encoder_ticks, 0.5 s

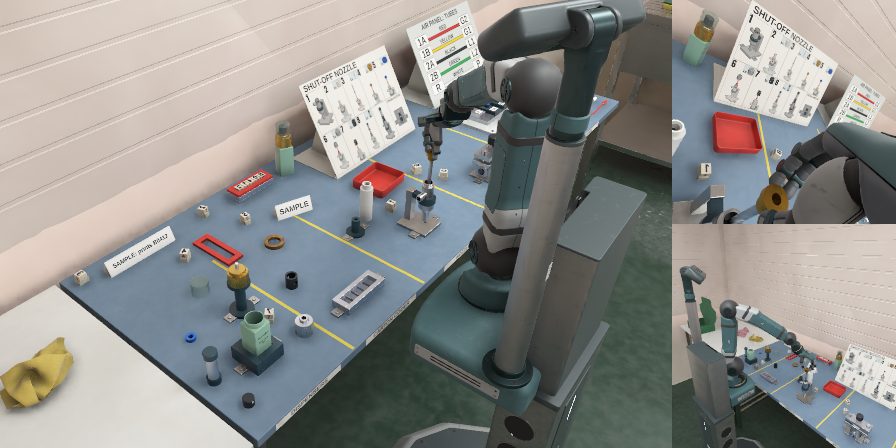R joints 43 -6 129 20 0, 385 -285 243, 0 0 -100, 73 -69 0, 21, tips 15 29 124, 24 66 125, 6 65 125. Torso joints 609. Base. Camera -285 953 1058, 50 -63 -60, -78 -62 0
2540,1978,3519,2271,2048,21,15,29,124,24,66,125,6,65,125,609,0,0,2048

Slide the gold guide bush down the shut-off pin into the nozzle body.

2540,2054,3579,2135,2049,7,16,41,121,23,59,123,6,59,123,609,0,0,2048
